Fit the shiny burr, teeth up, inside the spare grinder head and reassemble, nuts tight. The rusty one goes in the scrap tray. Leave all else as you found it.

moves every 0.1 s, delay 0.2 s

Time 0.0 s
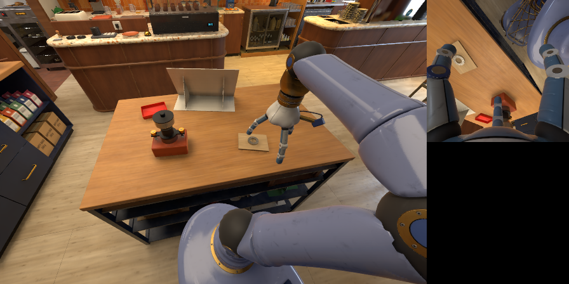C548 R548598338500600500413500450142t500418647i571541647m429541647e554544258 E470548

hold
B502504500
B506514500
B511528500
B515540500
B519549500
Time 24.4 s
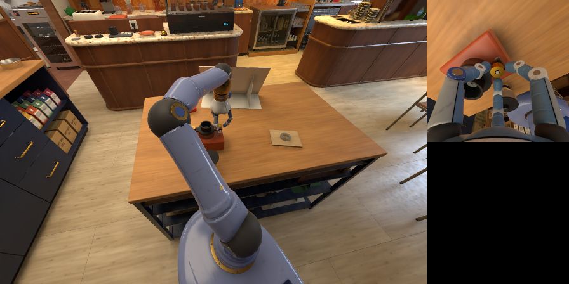C548 R506629393500600500540500408029t500477647i520512647m481511646e471562320 E470548

hold
hold
R500500500500498500500t500504499i498499500m501499500
R500500500500496500500t500506499i496497500m503498500
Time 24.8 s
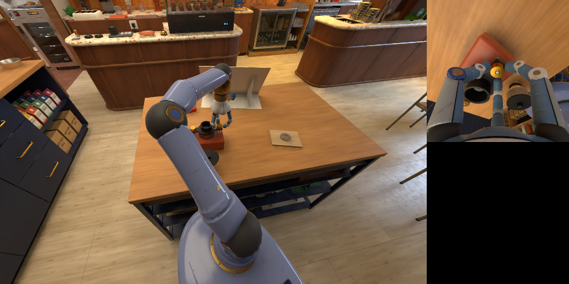C548 R506629393500600500530500405029t500477647i520512647m481511646e470563320 E470548

R500500500500496500500t500506500
R500500500500496500500t500499500i496497500m504498500
R500500499500493500500t500499500i499500500m504498501
R500500499500487500500t500504498i497498498m502499499
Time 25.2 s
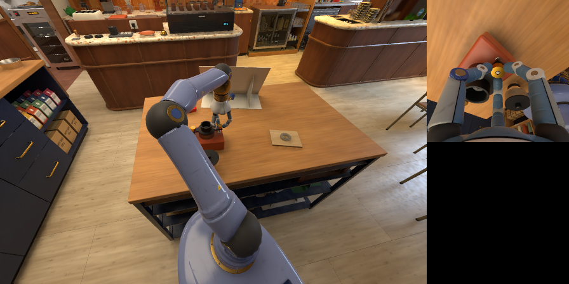C548 R506629394500600500535500406023t500481647i517510647m484510646e471562320 E470548

R500500500500471500500t500511496i491495495m507496496
R500500501500455500500t500513495i488492494m510495494
R501499500500447500500i488491494m510494494e512489497
R501499500500446500500t500512495i488489493m512493494
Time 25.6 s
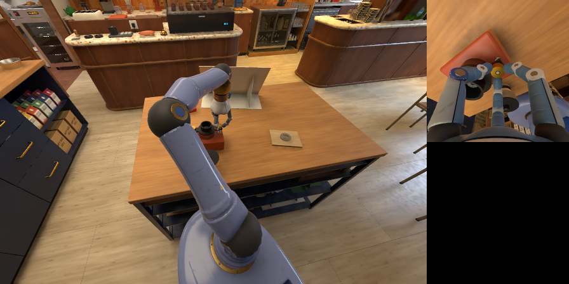C548 R506629393500600500562500422020t500481647i515511646m485509646e472560320 E470548

R500499500500446500500t500513494i487488492m514493492
R500499500500446500500t500514494i486487491m514493492
R500499501501446500500
R500499501501446500500
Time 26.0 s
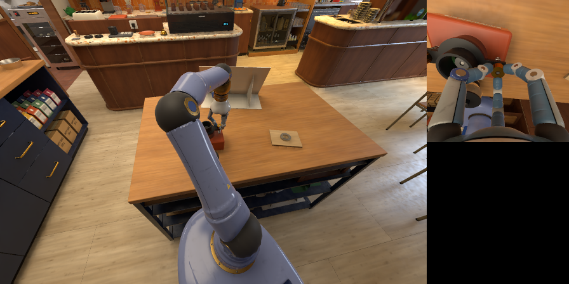C548 R506629394500600500599500490019t500482646i515511646m485508646e478555318 E470548

R500499501500446500500
R500499501500445500500e513493499
R500499500500446500500i487486491
R500499500500446500500
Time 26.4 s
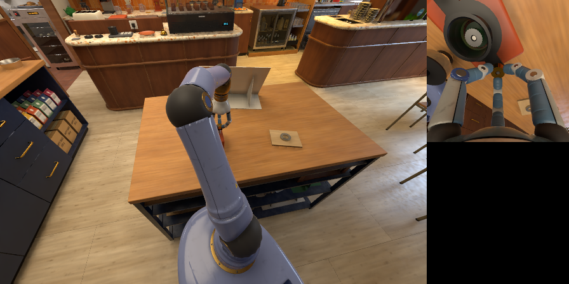C548 R506629394500600500576500565019t500482647i514511646m485508646e485551317 E470548

R500499500500446501500
R500499500500451501500
R500499500500468500500
R500499500i488485491m514493492
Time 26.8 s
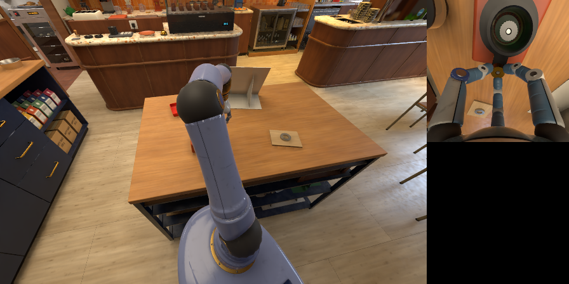C548 R506629394500600500507500600019t500482647i515510646m485508646e491548316 E470548

Rt500512495i490486493m512494494
Rt500510496i492488495m509496496
Rt500508497i493492496m507497497
R500499500500502500500t500503499i497497499m502499499
